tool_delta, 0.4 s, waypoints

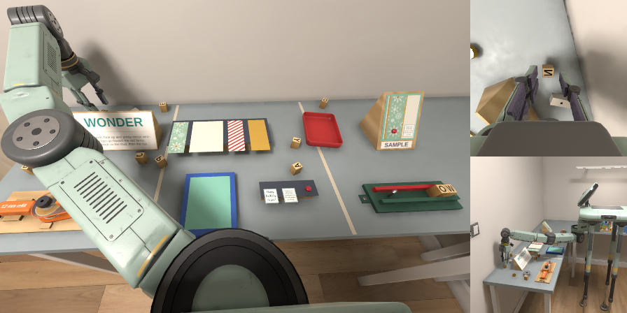R -475 396 538, -5 99 11, 35 -9 93, 40. Base. Head -3 52. Camera 460, 0 79 62, 100 0 0

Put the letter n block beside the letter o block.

R500500523500500501500 E499499
